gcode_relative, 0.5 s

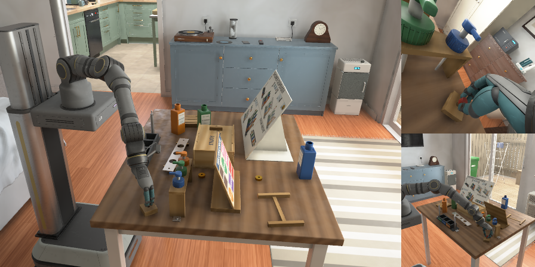R 510 -451 42, 0 0 -100, 51 -86 0, 8, tips 13 28 104, 20 49 106, 5 48 105. Base. Camera 801 -1245 692, -14 88 -44, 99 16 1

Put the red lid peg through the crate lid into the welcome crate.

G91 G1 X3.1 Y10.2 Z103.3 A-0.3 B-1.0 C1.0 S0.0
